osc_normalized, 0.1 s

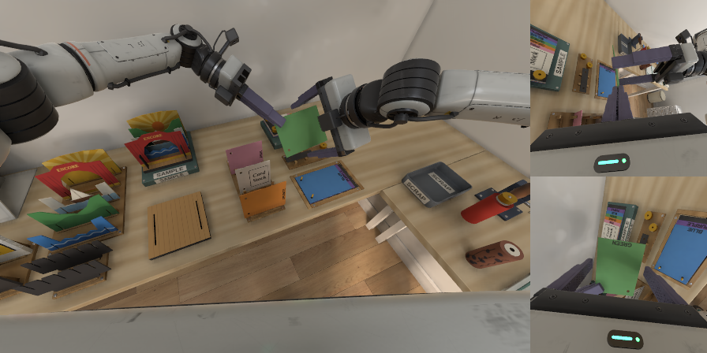R 533 -124 173, 60 30 -74, -67 -33 -67, 122. L 538 -54 196, -29 -78 -55, -60 -30 74, 1. Base. Head -2 54. Camera 143 -3 505, 59 -2 -81, -4 -100 0

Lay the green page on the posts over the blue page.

[0.000, 0.000, 0.000, 0.000, 0.000, 0.000, -0.51, 0.000, 0.000, 0.000, 0.000, 0.000, 0.000, 1.00, 0.000, 0.000, 0.000, 0.000, 0.000]
